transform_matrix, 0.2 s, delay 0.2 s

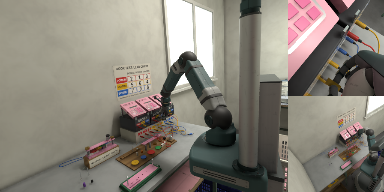R 531 -278 106, 32 47 -82, -13 -84 -53, 0, tips 19 36 106, 20 56 108, 7 46 62. Camera -76 733 527, 58 -79 -18, -81 -57 -10
matrix: 0.939 -0.126 0.321 0.531 -0.274 -0.836 0.475 -0.278 0.209 -0.534 -0.819 0.106; gripper: 0.000; thumb: 0.019 0.036 0.106; index: 0.020 0.056 0.108; middle: 0.007 0.046 0.062

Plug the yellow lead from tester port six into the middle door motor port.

matrix: 0.939 -0.127 0.321 0.536 -0.275 -0.837 0.473 -0.279 0.208 -0.532 -0.820 0.106; thumb: 0.021 0.045 0.101; index: 0.021 0.047 0.103; middle: 0.007 0.046 0.063
